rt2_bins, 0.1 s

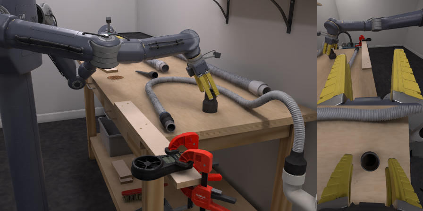R 858 -24 80, 42 12 -90, 26 -97 -1, 88. L 407 175 250, 28 -96 -7, -95 -29 11, 110. Camera 733 -1341 478, -6 94 -33, 100 7 0

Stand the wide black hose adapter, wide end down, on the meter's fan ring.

0 130 129 124 128 128 128 143 128 128 128 128 128 128 0
